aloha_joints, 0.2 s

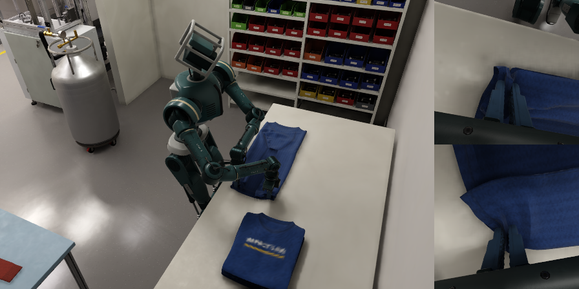R joints 59 33 -75 83 65 -84 47, 495 -176 818, -1 -1 -100, 0 100 -1, 8. L joints 58 -15 -92 74 59 -87 90, 316 -172 820, -1 -1 -100, 0 100 -1, 8. Torso joints 429. Base. Camera 808 -1398 2156, -34 70 -63, 91 42 -3
[1.017, -0.265, -1.602, 1.285, 1.033, -1.526, 1.566, 0.08, 1.025, 0.579, -1.317, 1.445, 1.130, -1.466, 0.829, 0.08, 0.429, 0.000, 0.000, 0.000]

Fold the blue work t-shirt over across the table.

[1.029, -0.256, -1.590, 1.310, 1.042, -1.551, 1.577, 0.04, 1.036, 0.585, -1.308, 1.464, 1.141, -1.487, 0.837, 0.07, 0.429, 0.000, 0.000, 0.000]
